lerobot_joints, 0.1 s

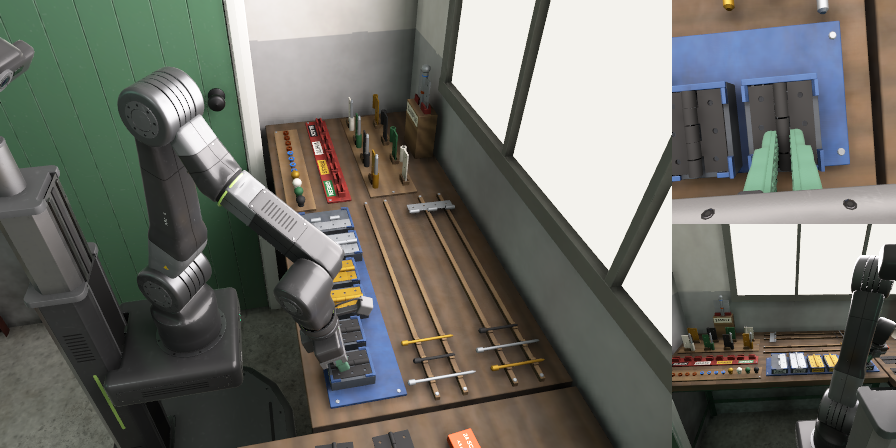R joints 35 18 104 14 45 -44, 382 -258 44, 29 0 -96, 0 -100 0, 10. Torso joints 359. Base. Camera 279 -835 881, 13 76 -64, 98 -18 -2
{"j1.pos": 35.1, "j2.pos": 18.5, "j3.pos": 103.8, "j4.pos": 13.8, "j5.pos": 44.7, "j6.pos": -43.7, "grip.pos": 9, "t1.pos": 359.4, "forward.pos": 0.0, "left.pos": 0.0, "turn_left.pos": 0.0}

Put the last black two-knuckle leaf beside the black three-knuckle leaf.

{"j1.pos": 34.9, "j2.pos": 18.4, "j3.pos": 104.0, "j4.pos": 13.7, "j5.pos": 44.3, "j6.pos": -43.5, "grip.pos": 0, "t1.pos": 359.2, "forward.pos": 0.1, "left.pos": 0.2, "turn_left.pos": 0.0}
